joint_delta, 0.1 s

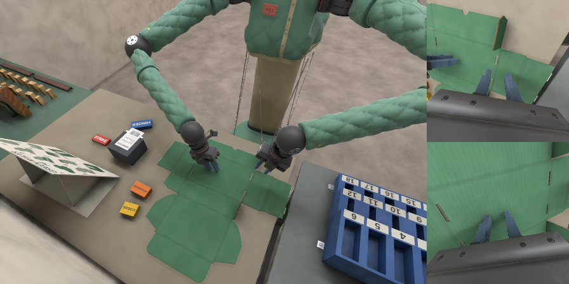R joints 69 36 -92 96 -97 59 -122, 770 -43 21, 1 37 -93, 1 93 37, 30. L joints 88 46 -110 106 92 -56 57, 733 151 97, 0 -28 -96, 1 96 -28, 30. Torso joints 749. Base. Camera 1186 188 781, -56 -30 -77, -43 90 -3

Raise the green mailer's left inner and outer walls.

R498500501500503497498501 L516513477476494472471500 T493 B500500500
